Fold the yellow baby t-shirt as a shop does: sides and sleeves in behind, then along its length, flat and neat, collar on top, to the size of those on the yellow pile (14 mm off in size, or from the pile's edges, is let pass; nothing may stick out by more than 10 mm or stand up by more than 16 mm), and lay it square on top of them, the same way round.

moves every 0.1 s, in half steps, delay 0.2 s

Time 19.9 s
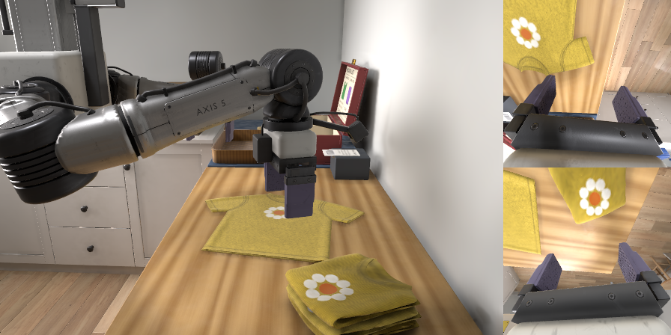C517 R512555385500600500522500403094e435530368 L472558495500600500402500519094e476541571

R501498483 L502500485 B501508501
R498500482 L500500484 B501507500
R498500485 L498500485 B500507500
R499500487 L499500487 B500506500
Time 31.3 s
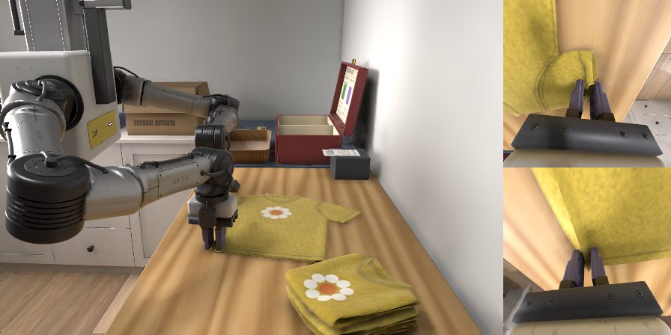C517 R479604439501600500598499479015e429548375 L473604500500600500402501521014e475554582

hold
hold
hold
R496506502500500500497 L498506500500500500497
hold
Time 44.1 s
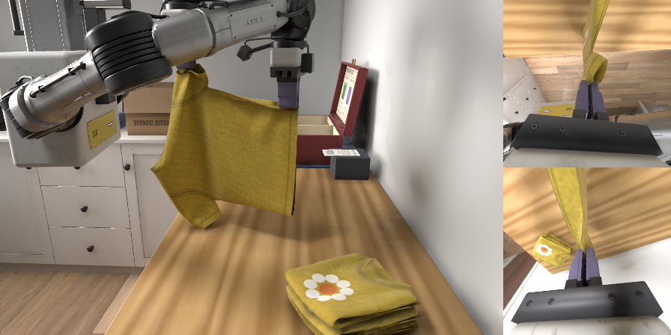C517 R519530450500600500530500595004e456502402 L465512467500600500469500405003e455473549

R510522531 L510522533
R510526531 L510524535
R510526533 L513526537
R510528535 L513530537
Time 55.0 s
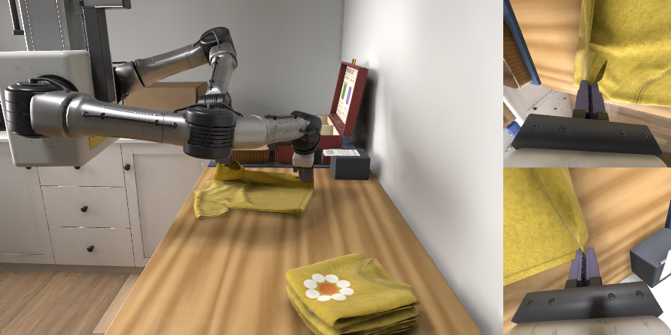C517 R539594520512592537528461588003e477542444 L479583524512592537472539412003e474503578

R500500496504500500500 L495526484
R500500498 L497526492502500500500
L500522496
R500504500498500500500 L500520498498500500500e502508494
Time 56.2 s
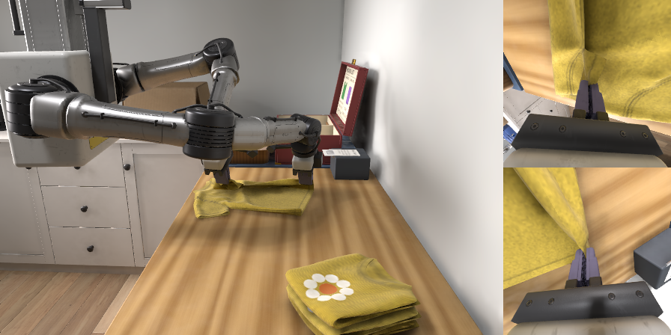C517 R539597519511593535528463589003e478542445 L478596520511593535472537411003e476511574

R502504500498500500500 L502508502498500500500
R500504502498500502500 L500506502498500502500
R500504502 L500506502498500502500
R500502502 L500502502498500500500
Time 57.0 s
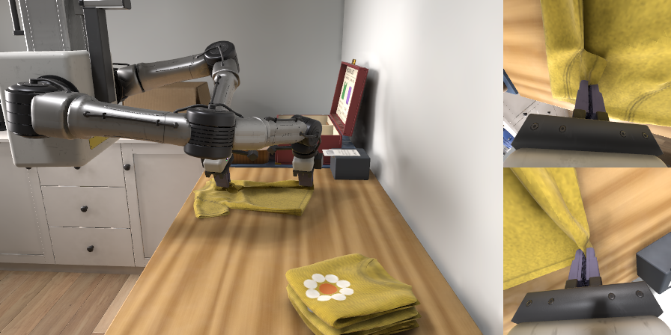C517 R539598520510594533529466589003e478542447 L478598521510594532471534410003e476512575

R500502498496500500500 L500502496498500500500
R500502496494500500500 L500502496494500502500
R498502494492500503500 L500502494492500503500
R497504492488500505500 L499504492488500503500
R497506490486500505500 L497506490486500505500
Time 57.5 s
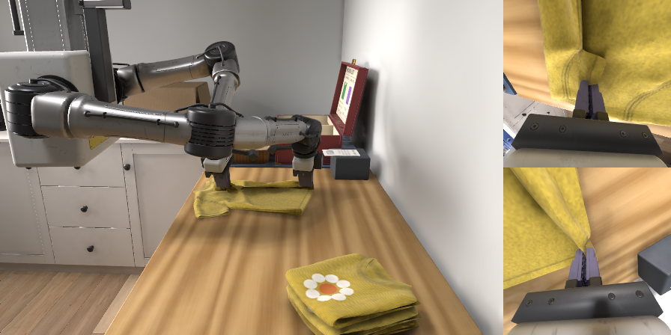C517 R539598519510595530529469590003e478541448 L478598520509595530471531410003e476513576

R497508492484500505500 L497508490482500505500
R498510494482500505500 L499510492482500505500
R498512494480500505500 L500512494480500505500
R500512496480500505500 L500512496480500507500
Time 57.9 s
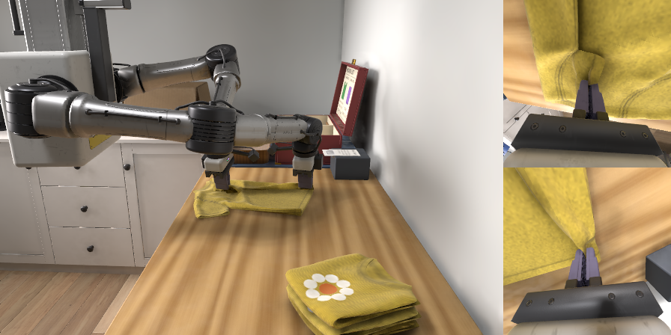C517 R538599518506598520530479593003e478540452 L478600518507598520470521407003e476516581

R500512498482500505500 L498512498482500507500
R500512500484500505500 L500512498484500505500
R498512498486500505500 L500510498488500503500e499508516
R498508498490500503500 L500508498490500503500
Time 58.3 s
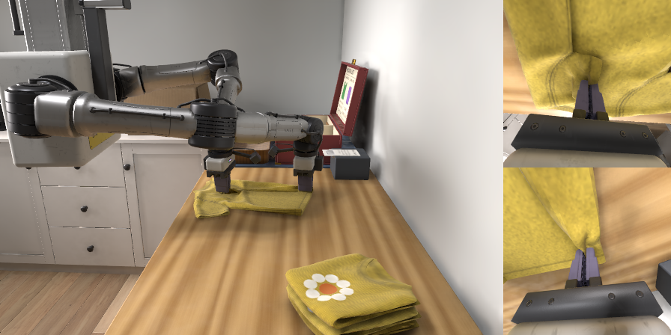C517 R538602517502600507531492595003e478541460 L478602517502600507470507405003e476520588

R500506498492500503500 L500508498492500503500
hold
R498504500 L498506500
R498504498498500500500
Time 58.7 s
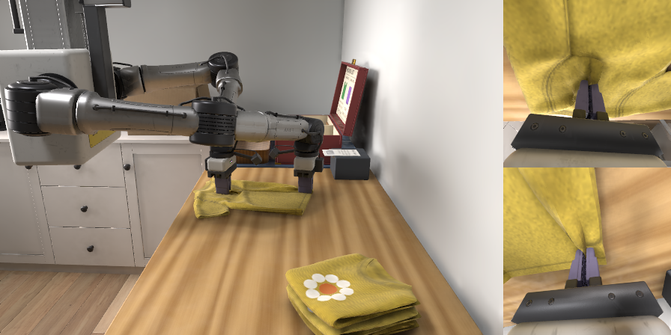C517 R538603517500600501531499595003e478541464 L478603517500600501469501405003e476521590

hold
hold
R498504500500500500510 L498504500498500500510
R498502498
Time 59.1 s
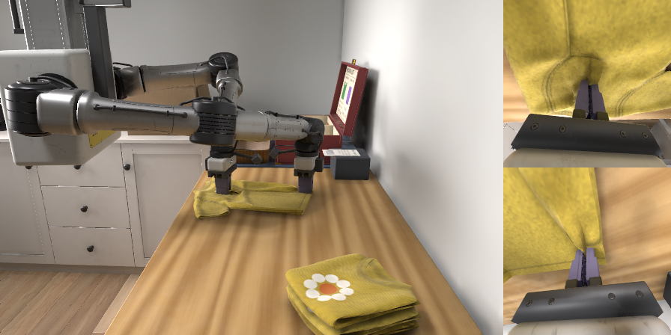C517 R538603517500600500531500595003e478541464 L478603517500600500469500405003e476521590

L498504496
R498502494500500500514 L498504494502500502515
R498504494 L495504492
R498502494500500500506 L496504494500500500509
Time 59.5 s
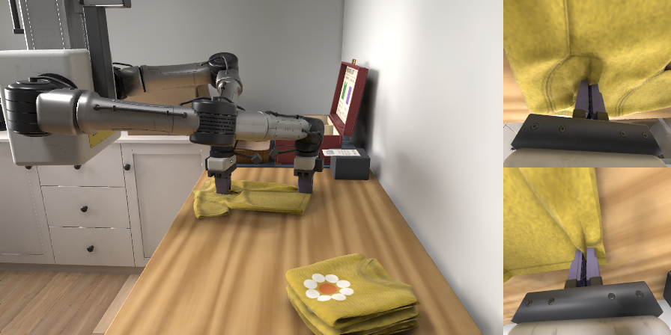C517 R538603517500600500531500595013e478541463 L478603516500600499469499405010e476521590

R498502494 L496504494
R498502494500500500505 L496502494500498500505
R498502494 L496502494
R498502494500500500505 L498504494500500500505
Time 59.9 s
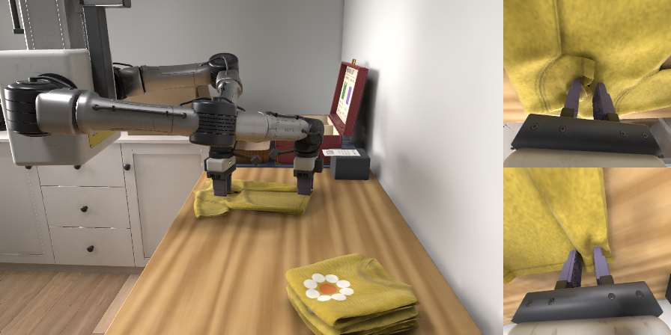C517 R538603516500600500531500595027e478540462 L477603515500600500469500405027e476521588

R498502494 L498504494
R496502494 L495502492
R497502492 L495502492
R497502492 L495504490
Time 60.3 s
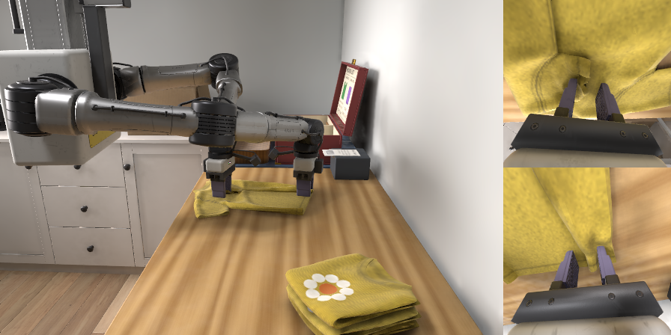C517 R537603515500600500531500595033e478540460 L477603514500600500470500405033e476522587

hold
R498502498
R498500498 L498500500
R498498498
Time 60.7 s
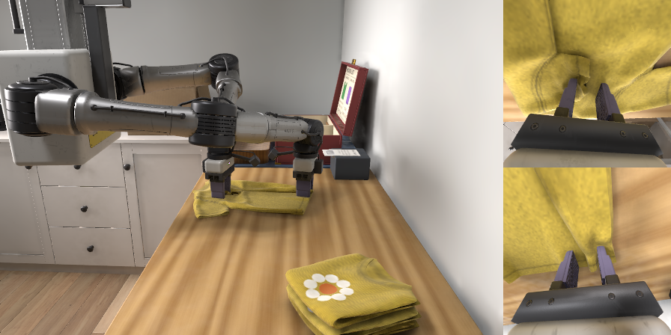C517 R537603514500600500531500595033e478540459 L477603513500600500470500405033e477522586

R498496498 L498498498
R500494500 L498494498
R500490500 L500490498
R500486500 L500488500
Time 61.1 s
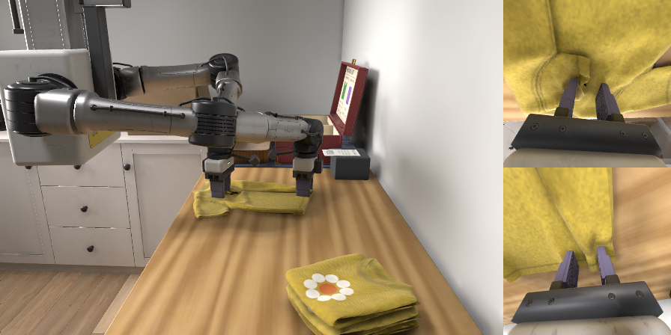C517 R537603513500600500531500595033e478540458 L476603513500600500470500405033e477521587

R500484500 L500484500
R500480498 L500480498
R498476498 L500476496
R498470494e503474490 L497472492
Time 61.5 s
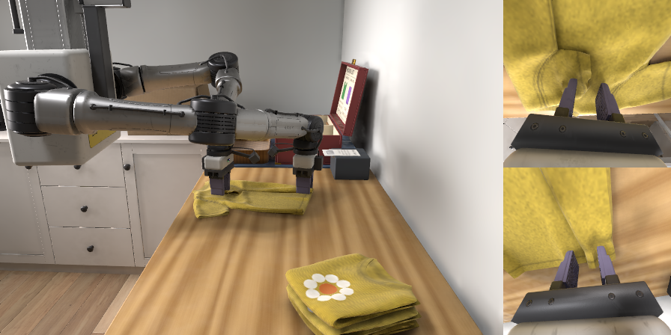C517 R537600513500600500531500595033e479538458 L476600512500600500470500405033e476519587

R495462482 L495462482e497472486
R492454466 L490454469
R487450451 L484450449
R482452439 L482454437
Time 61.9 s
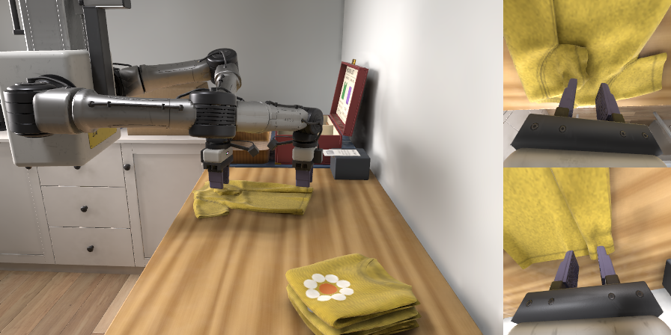C517 R536593511500600500531500595033e479532452 L475593510500600500470500405033e476514585

R480468437 L479466433
R480482439 L480482437
R480494445 L480494441
R482498449500500500497e486490449 L480498443500500500497e498498442
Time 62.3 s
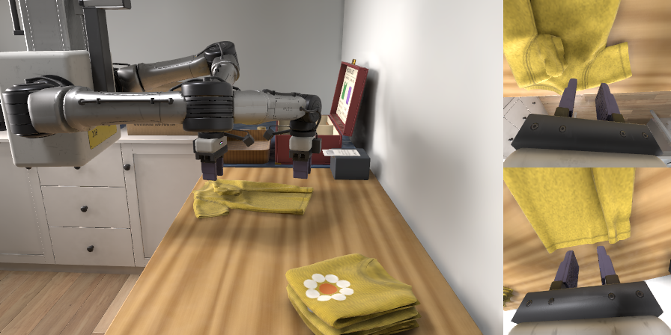C517 R532584499500600500531500595033e477528437 L472584497500600500470500405033e476511573

R487500453 L482500447e496498444
R487500457 L487500451
R489500463 L487500459
R490500471 L488500465
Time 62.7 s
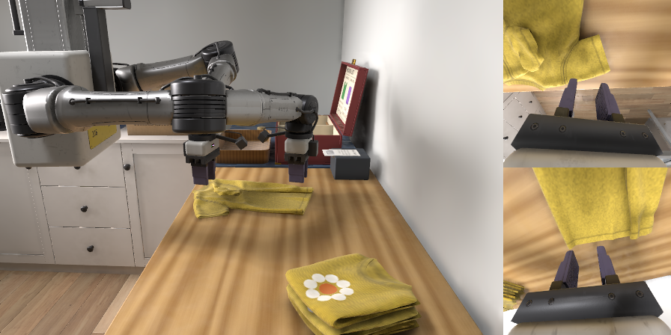C517 R529584488501600500531500595030e474526427 L468584486500600500470500405030e475511562

R492500476 L490500473
R495502480 L493500478
R495500484 L495500482
R495500488 L497500486
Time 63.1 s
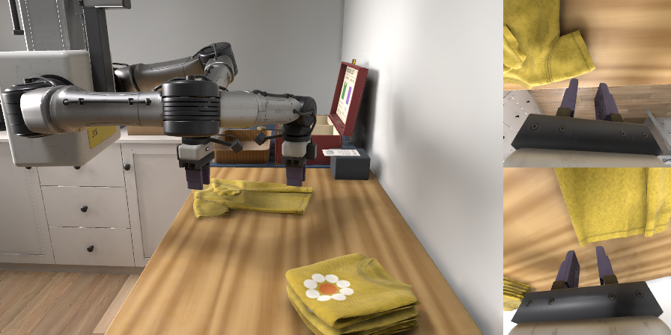C517 R527584482500600500531500595030e472526421 L465584479500600500470500405030e475512555

R498500494 L497500492
hold
hold
R500504500 L502504502
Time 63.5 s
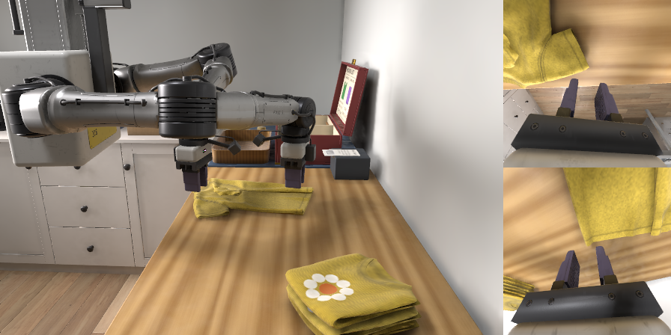C517 R526584480500600500531500595030e472526420 L465584476500600500470500405030e474513554

R500508498 L502510502
R500514498 L504514504
R500518498 L504518506
R498524498 L507524508
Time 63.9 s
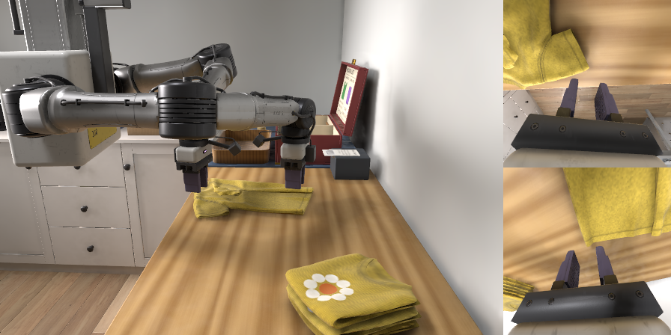C517 R526585480500600500531500595030e472527420 L465585476500600500470500405030e475514554

R498528498 L507528508500500500497
R498534498 L507532508
R498536498 L507536510e502514500
R498538498 L509538509500500500496
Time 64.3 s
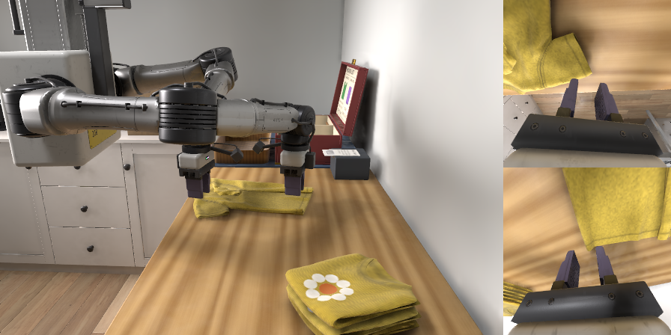C517 R526590479500600500531500595030e472530420 L466590478500600500470500405030e475517555

R498536498500500500497e502514504 L509536507
R498534498e502510504 L504534506e502516502
R500528498 L502528504e502516502
R500522500 L502522502
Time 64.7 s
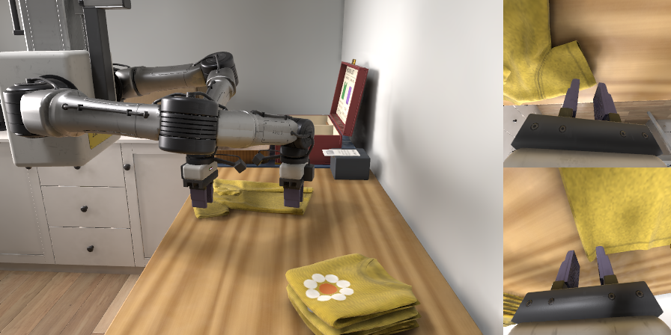C517 R525598479500600500531500595030e472533420 L468598480500600500470500405026e476521555

R500520500 L500520502
R500514500 L500514500
R500512500 L500512500
R500506500 L500508500500500500497
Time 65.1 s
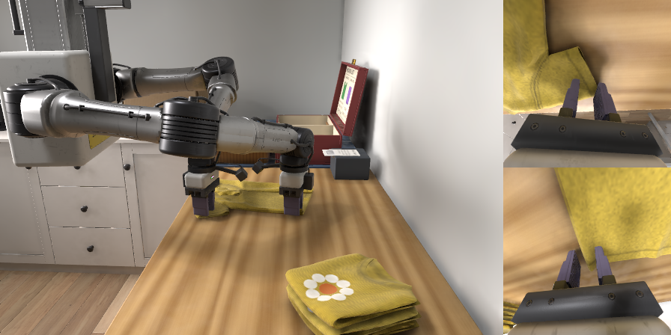C517 R525603479500600500531500595027e472535421 L468603480500600500470500405026e476524555

R500504500 L500504500
R500504500 L500504500
L500504500500500500496
hold
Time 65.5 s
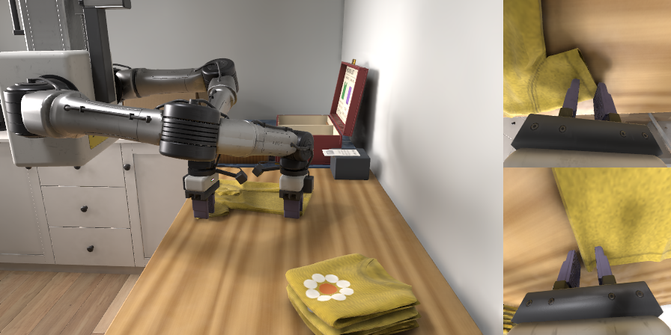C517 R525604479500600500531500595027e472536421 L468604480500600500470500405025e476524555

hold
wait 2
R500504500500500502496 L498504500500500500495
hold
hold
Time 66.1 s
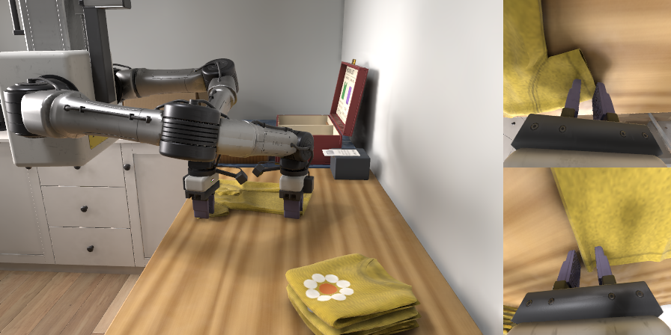C517 R526604479500600500531500595027e472536421 L468604480500600500470500405018e476524555

hold
R498504500498500500496 L500504502500500500496
R498504502
R498504504500500500494 L500504504500500500496
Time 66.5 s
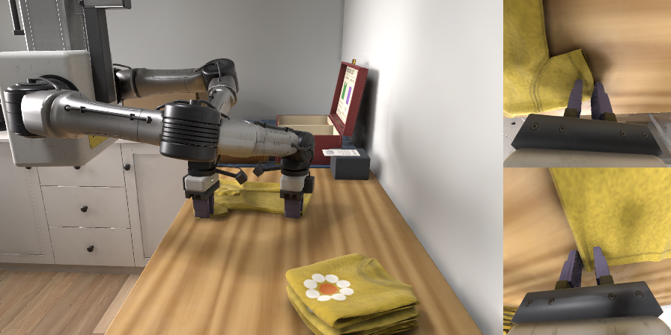C517 R526604479500600500531500595019e472536421 L468604480500600500470500405014e476524555

R498504504 L500504506
R500504504500500500497 L500504506500500500497
R500504506 L501504508
R500504506500500500497 L501504508502500502497
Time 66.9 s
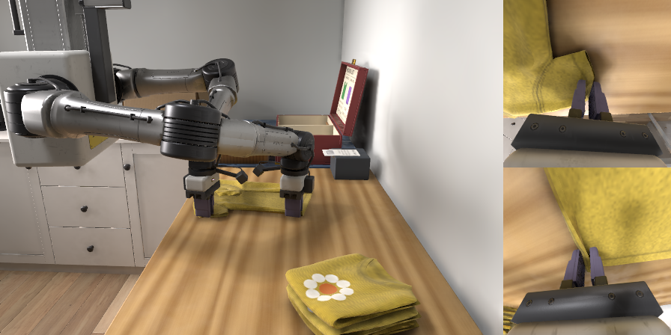C517 R526604480500600500531500595010e472536422 L469604481500600499470499405005e476524555

hold
R498504504500500502497 L500504506500500500500
R500504506 L501504508
R500504506
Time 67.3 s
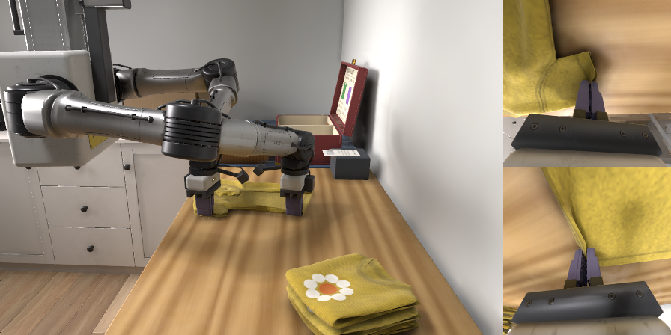C517 R526604481500600500530500595002e473536422 L469604481500600500470500405002e476524556

R500504506
hold
R498504504
hold
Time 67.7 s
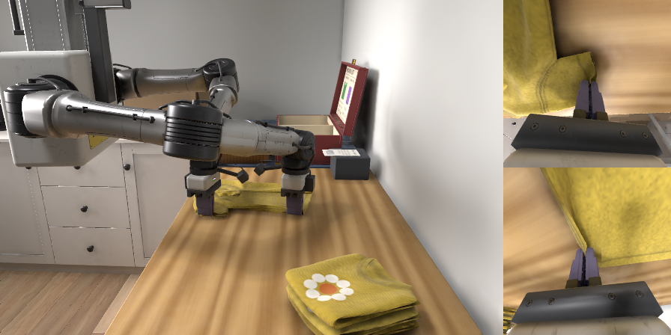C517 R526604481500600500531500595002e473536423 L469604482500600499470499405002e476524557

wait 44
R498502502 L498502504
L498498504
R498500502 L500496504
L500492502
R500498502 L500490502
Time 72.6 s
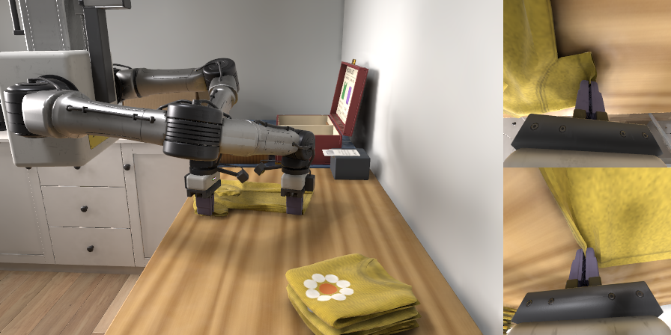C517 R526604482500600500531500595002e473536423 L469603482500600500470500405002e476524557

R500496502 L500490502
R500494502 L502488504
R500494500 L502486504
R502494500 L502484504
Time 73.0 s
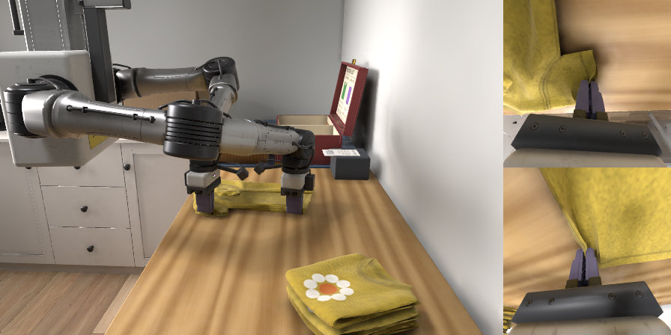C517 R526603482500600500530500595002e473536423 L469602483500600500470500405002e476523558

R502494502 L500484504
R502494502 L500482506
R500494502 L503480508
R500492502498500500500 L505478510e499480510
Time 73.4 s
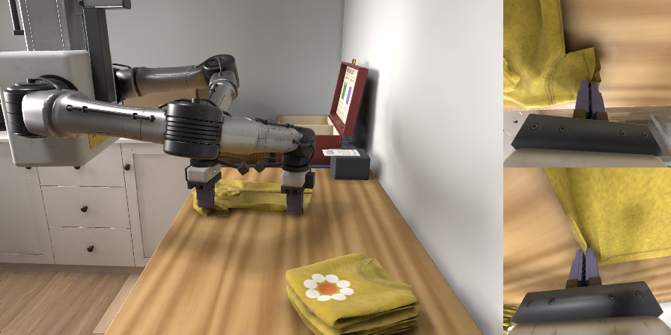C517 R527602482500600500530500595002e473535424 L469598484500600500470500405002e476521559

R502492504 L505478512
R502492504498500500500 L505476514498500500500
R502492506498500500500 L503476518
R500492506496500500500 L505476522498500502500
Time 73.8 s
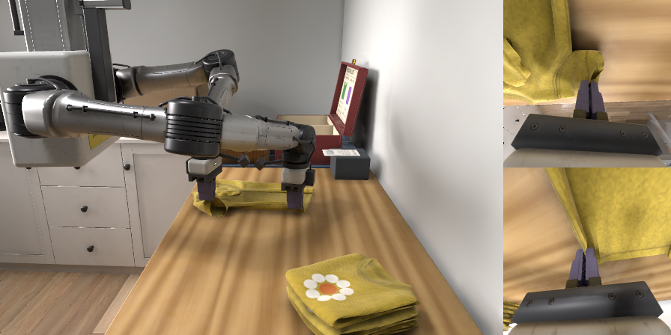C517 R527600483500600500530501595002e474535424 L470594486500600499470499405002e476517563

R503492508 L508478524496500502500
R503492508494500502500 L510480527494500502500
R503492510492500503500 L510482527494500502500
R503494510490500503500 L510484531492500503500
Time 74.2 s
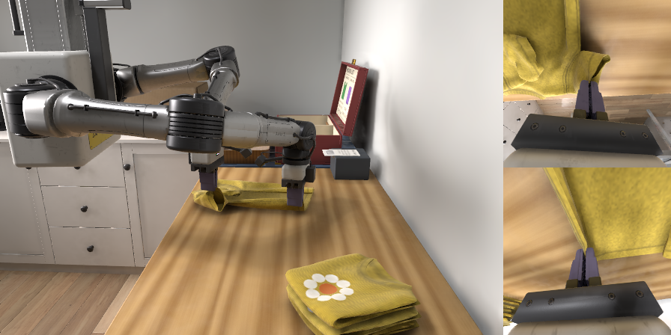C517 R527598484499600497530503595002e474534427 L471589490499600497470497405002e476514570

R505494510490500503500 L510486533488500503500
R503494512488500505500 L511490537486500505500
R503494512486500505500 L511492537488500505500
R505498512486500505500 L511496537488500505500e494506559
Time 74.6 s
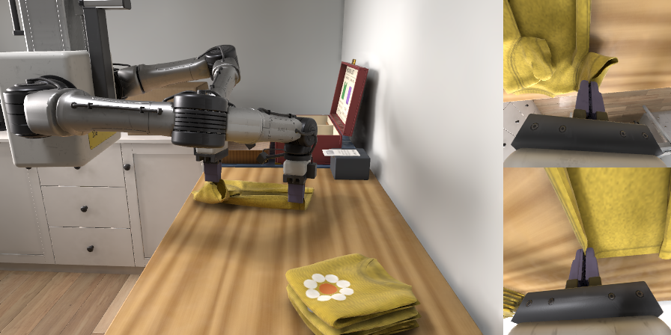C517 R528597486497600491530510595002e476532432 L474585497497599490470489405002e476515581

R505500510484500503500 L513498537486500505500e492510559
R503502512484500503500 L513504537484500505500e490518561
R503502512484500505500 L513508537484500505500e488524561
R503504512484500505500 L510510535484500505500e486524559
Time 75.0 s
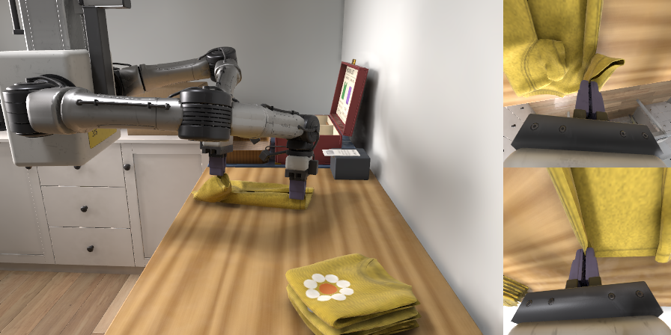C517 R529597488494598480530521593002e478532441 L476584505493598481470480407002e475517594

R503504510484500505500 L510512533484500505500
R503504510486500505500 L510514531486500505500
R503504508488500505500 L510514527488500503500
R503506508488500503500 L508516526488500503500
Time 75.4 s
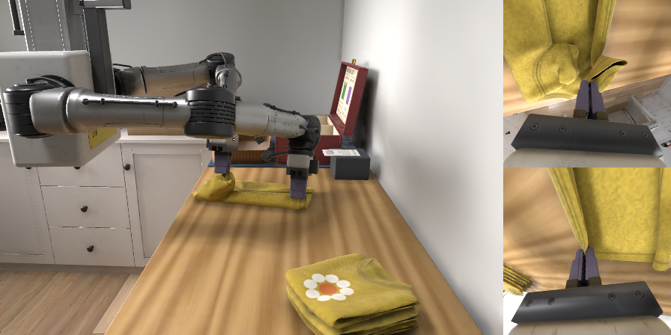C517 R529597491490595470529532590002e479533449 L478587512490595470471468410002e472523606

R502506506488500503500 L506520524490500503500
R503506508490500503500 L505522520490500503500
R502506506492500503500 L507520518492500503500
R502504504492500503500 L505518514492500503500
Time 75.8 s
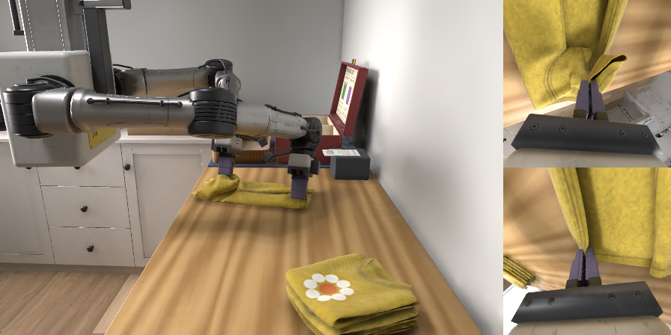C517 R530598492488592462528540587002e479535456 L480590518488592463472461412002e469528613

R500506502 L505518512494498502500
R500506504496500500500 L503516510496500502500
R500506502496500500500 L503514508496500500500
L502514506496500500500
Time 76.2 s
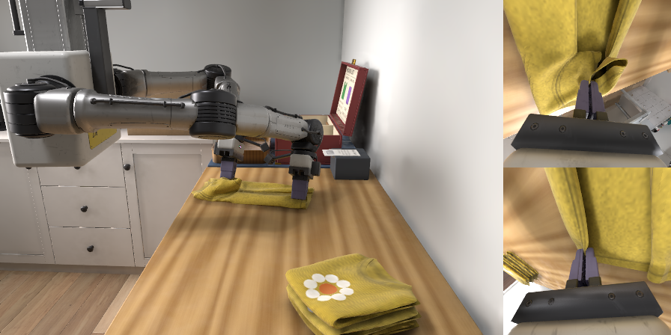C517 R530600493486590458528544586002e479536459 L481594520487590458473456414002e467532616

R500504502498500500500 L502514506
L502510504
R500504502498498500500 L500510504498500500500
L500508504
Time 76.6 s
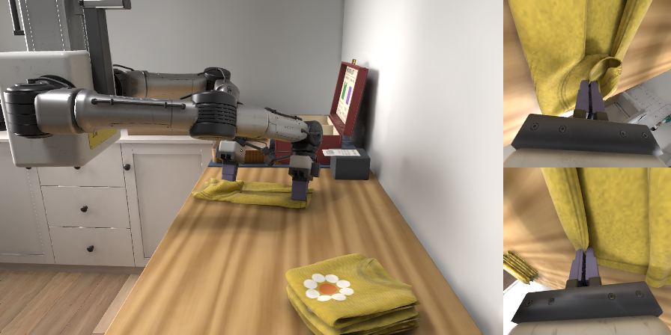C517 R530600494486589457528546585002e479537461 L481597522486589456473454415002e466534618

R500502502498500502500 L500508502
R502502500 L500506502
L500506502498500502500
L500504502
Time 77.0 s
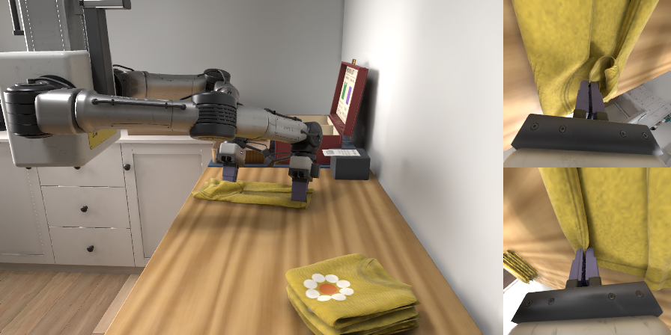C517 R530601494486588456527547584002e478537462 L482599522486589456473453416002e466535618

hold
R500500500
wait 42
L502500500502500498500
R500500500502500498500 L502502502504500498500
